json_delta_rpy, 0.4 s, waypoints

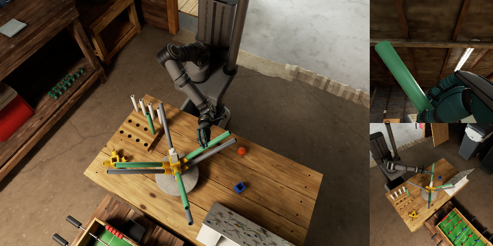R 537 290 1035, 77 62 -16, 48 -38 79, 15, tips 11 24 107, 17 51 106, 3 51 106. Base. Camera 921 433 1918, -42 -27 -87, -49 87 -3

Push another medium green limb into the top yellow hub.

{"arm": {"position": {"x": 11.3, "y": -12.6, "z": -15.0}, "grip": 0.00, "thumb": {"thumb_x": 2.7, "thumb_y": 25.7, "thumb_z": -7.6}, "index": {"index_x": 0.3, "index_y": -11.9, "index_z": -4.3}, "middle": {"middle_x": 1.7, "middle_y": -12.3, "middle_z": -5.9}}, "base": {"forward": 0.0, "left": -0.1, "turn_left": 0.0}}
